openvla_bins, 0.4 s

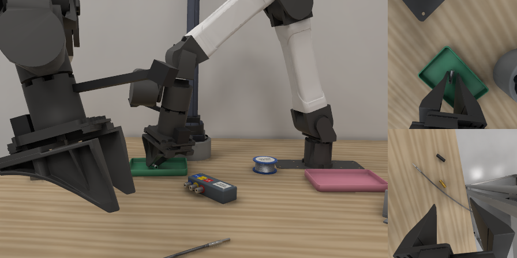R -84 72 427, 26 96 5, -5 7 -100, 75. L -93 73 847, -20 92 33, 79 -5 61, 20. Camera 1119, 0 -98 -21

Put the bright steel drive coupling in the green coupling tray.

128 128 128 128 128 128 255 141 84 122 129 129 125 251
